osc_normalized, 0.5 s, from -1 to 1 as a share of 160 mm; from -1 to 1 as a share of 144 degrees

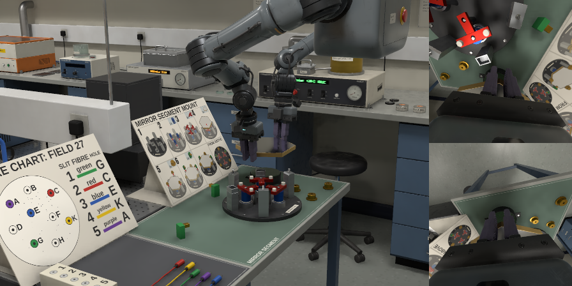R 377 -308 125, 0 16 -99, -100 2 0, 18. L 382 -81 123, 1 -16 -99, 100 -1 1, 18. Base. Camera -481 1535 695, 51 -82 -27, -85 -52 -2

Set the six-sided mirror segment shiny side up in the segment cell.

[-0.215, 0.484, 0.058, 0.000, 0.000, 0.000, 0.62, -0.212, 0.489, 0.062, 0.000, 0.000, 0.000, 0.62, 0.000, 0.000, 0.000]
